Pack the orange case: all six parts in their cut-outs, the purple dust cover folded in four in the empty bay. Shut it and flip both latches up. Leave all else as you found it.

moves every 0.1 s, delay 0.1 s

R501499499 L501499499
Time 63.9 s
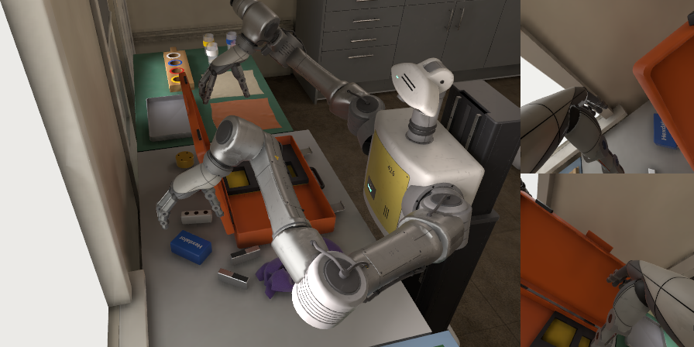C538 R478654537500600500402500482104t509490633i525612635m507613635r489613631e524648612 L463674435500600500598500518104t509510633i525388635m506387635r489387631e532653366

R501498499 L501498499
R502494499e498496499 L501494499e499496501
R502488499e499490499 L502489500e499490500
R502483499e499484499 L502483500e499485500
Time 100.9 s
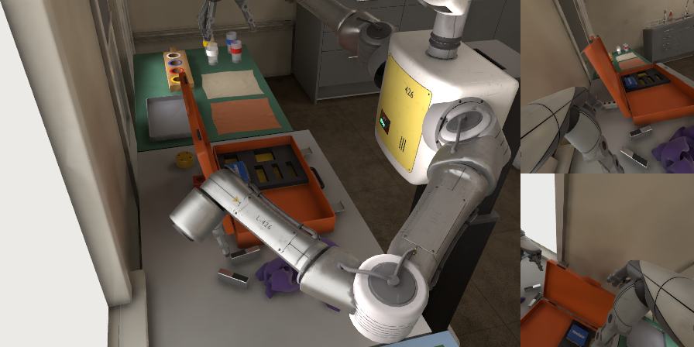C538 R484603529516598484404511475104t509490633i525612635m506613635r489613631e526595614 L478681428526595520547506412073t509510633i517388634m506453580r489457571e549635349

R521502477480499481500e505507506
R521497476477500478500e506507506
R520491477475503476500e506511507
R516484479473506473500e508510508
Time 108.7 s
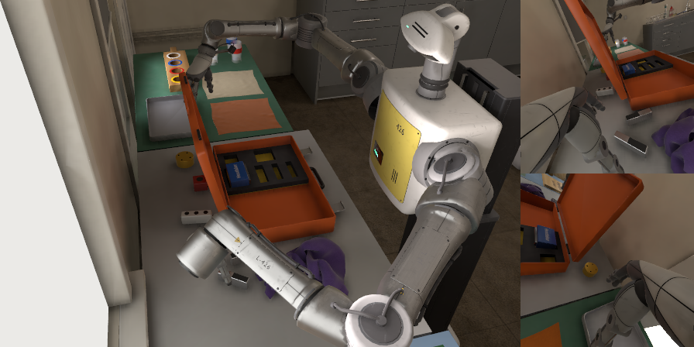C538 R449693610500600500444500417104t509490633i526612635m506613635r490544572e548640630 L478706428526595520547506412073t509510633i517388634m506453580r489457571e549659349

hold
hold
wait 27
R498501495t501504501i500497501m500498500 L496500501500499500500t501497500i500507501
R494503489t501507501i500494501m500494500 L490500505500497500500t501493500i500510501
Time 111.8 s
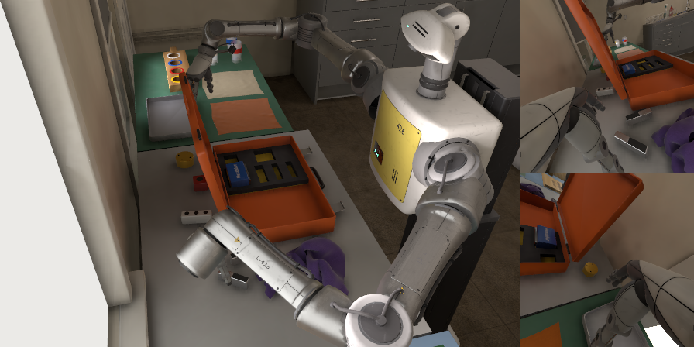C538 R449694610500600500444500417104t509490633i526612635m506613635r490544572e548640630 L478706429526595520547506412073t509510633i517388634m506453580r489457571e549659349

R487508481t502510500i500491500m500491500 L480502512501494501500t502490501i500512501
R481513473t502509500i500490500m500490500 L472503518501492502500t502490500i500511500
R476516465t501503500i500498499m500495500 L472503524501496501500t502490500i500511500
R473517461t500503500i500498500m500495500 L476502530501501501500t502489500i500511500
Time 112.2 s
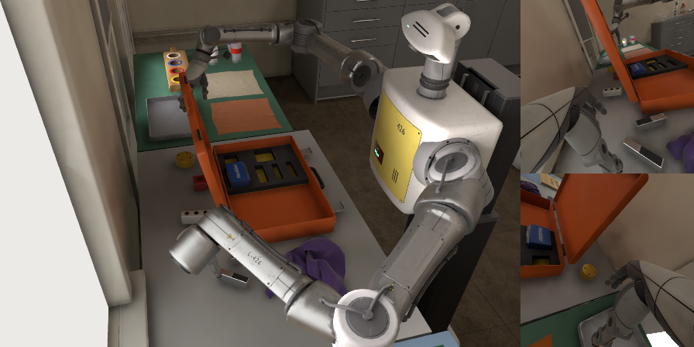C538 R444697602501600500444500417087t510500634i526602636m506604635r490544572e542645628 L469707433524595522553507416056t510500634i517401635m506453580r489457571e544661354

R472518459t500504500m500499500 L482500535501505500500t502489500i500511500
R474518459t501515501i500493501m500494500r500500498 L488499537501508499500t502489500i500511500
R481517461t500500499i500498500m500499500r499500500 L491499537501510499500t502489500i500505500e472502536
R488517464t500497500e483515485 L492499537501510499500t500497500i499501500e473500538
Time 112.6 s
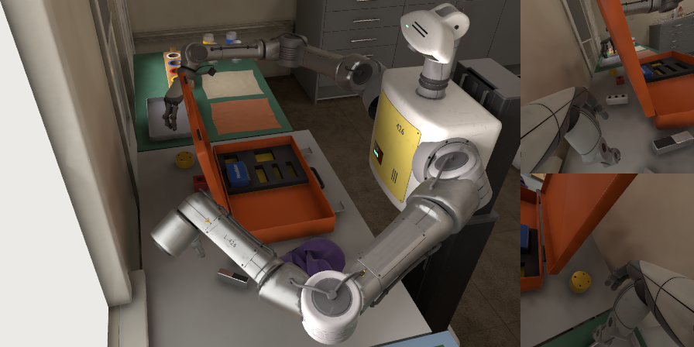C538 R433704588501600500444501417081t511504634i526601636m506600635r490544572e530655620 L461708445526594523549507413039t512488634i517414635m506453580r489457571e532663367

R496517468r500500501e489512490 L492498538501510499500t500492500i500510499m500500499r500500499e475500541
R501515471499500501500e494511493 L492498538501510499500t500503500i500501500m501500500r499500500e476499544
R504512478 L492499538501510499500t500500501i500501500r499500500
R504508485 L492499538501509499500t500497500i500502500r500500501
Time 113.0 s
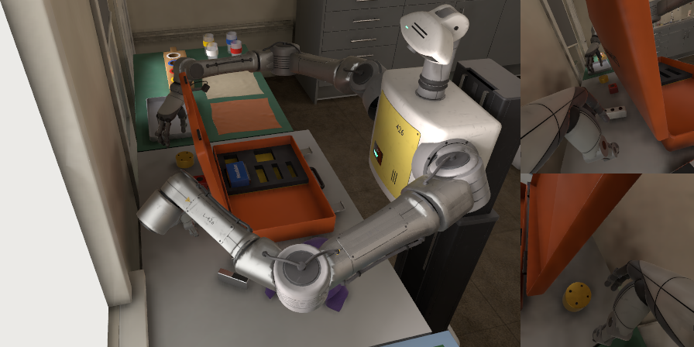C538 R428712573501600500443501418079t511504634i526599636m506599635r489544571e525660616 L457708462531593520536508407026t514480634i516421635m506453580r489457571e521663383

R503503492 L492499538501509499500t501497500i500499500
L492501536501509499500m499500500
L494508531500508499500t500501500
L496515523500506500500t500501500
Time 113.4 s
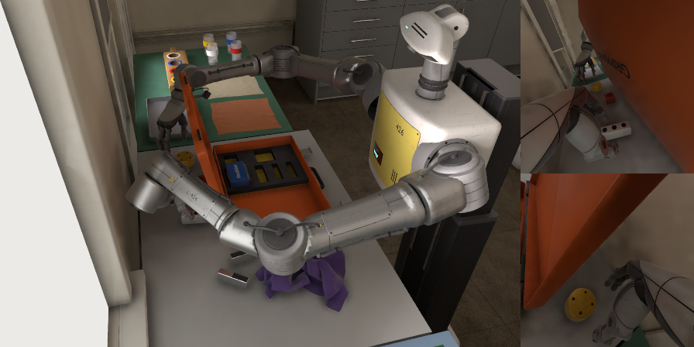C538 R429716568500600500443500418080t511503634i526599636m506599635r489544571e525661615 L453708480537592516521509403025t514478634i517420635m507453580r489457572e513662404

L499517512500504500500
L501513503
L502507499
hold
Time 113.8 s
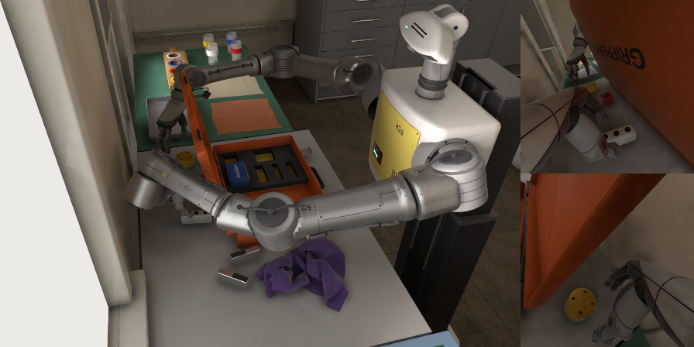C538 R429716568500600499443500418080t511503634i526599636m506599635r489544571e525661615 L451715486539591514515509401027t514479634i517419635m506453580r489457572e511663417

hold
hold
hold
R504501496 L502502502
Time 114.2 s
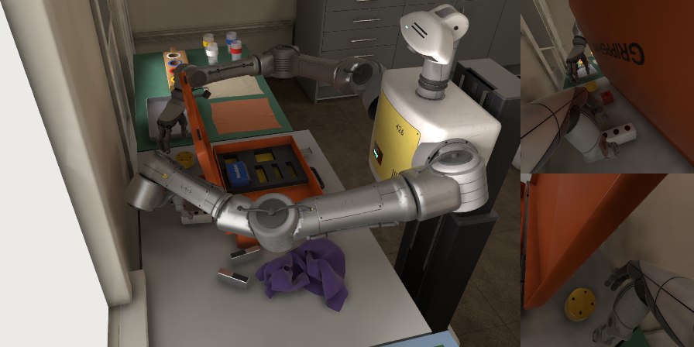C538 R429715568500600499443500418080t511503634i526599636m506599635r489544571e525661615 L451716486539591514515509401027t514479634i517419635m506453580r489457572e512664417

R508505492 L504506505500500501500
R512510488 L506510507
R514514487501501500500 L507514506
R513516490 L507516505e502507506
